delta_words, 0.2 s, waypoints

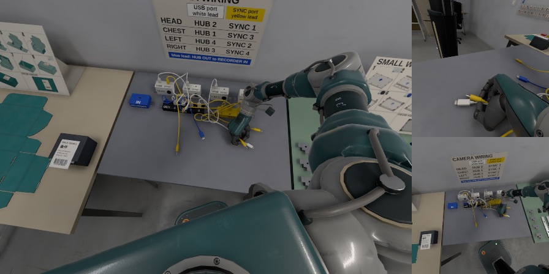R 157 743 308, 23 90 -37, -84 -1 -53, 1, tips 17 34 106, 19 56 108, 6 44 65, -10 41 59, -22 41 53. Base. Head -18 65. Camera 742, 0 91 41, 100 0 0

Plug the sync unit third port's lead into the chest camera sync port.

R left 1 up 12 away 2 close 1t501508497i502493496m500500499r500501499l500501498 B500500500
